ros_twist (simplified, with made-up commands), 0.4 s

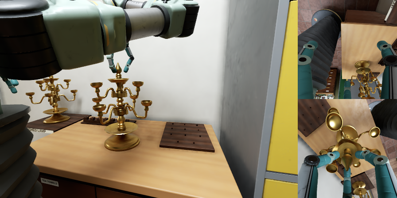R 390 -360 1218, -1 0 -100, 1 100 0, 42, tips 0 -29 146, 25 15 146, -25 14 146. L 429 72 1153, -14 -28 -95, 99 4 -15, 142, tips 0 82 147, 71 -41 147, -71 -41 147. Base. Camera -209 -340 1198, 96 -23 -18, -24 -97 -2

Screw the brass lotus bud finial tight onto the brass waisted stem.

right_twist: {linear: {x: -0.001, y: -0.001, z: 0.001}, angular: {x: 0.01, y: 0.00, z: 2.08}}
right_gripper: {position: 0.043}
right_thumb: {thumb_x: 0.000, thumb_y: 0.000, thumb_z: 0.000}
right_index: {index_x: 0.000, index_y: 0.000, index_z: 0.000}
right_middle: {middle_x: 0.000, middle_y: 0.000, middle_z: 0.000}
left_twist: {linear: {x: 0.000, y: 0.000, z: 0.000}, angular: {x: 0.00, y: 0.00, z: 0.00}}
left_gripper: {position: 0.142}
left_thumb: {thumb_x: 0.000, thumb_y: 0.000, thumb_z: 0.000}
left_index: {index_x: 0.000, index_y: 0.000, index_z: 0.000}
left_middle: {middle_x: 0.000, middle_y: 0.000, middle_z: 0.000}
cmd_vel: {linear: {x: 0.000, y: 0.000}, angular: {z: 0.000}}
